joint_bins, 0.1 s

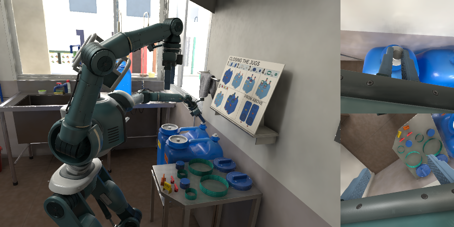R joints 162 2 -127 62 -16 108 -134, 352 -24 1316, 0 0 -100, 0 100 0, 110. L joints 67 83 -67 72 -94 50 3, 523 643 938, 61 15 -77, 23 -97 0, 16. Torso joints 345. Base. Camera 467 -880 1482, -12 94 -32, 99 14 6

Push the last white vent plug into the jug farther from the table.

128 128 128 127 128 128 128 255 125 128 127 128 129 123 128 19 128 128 128 128
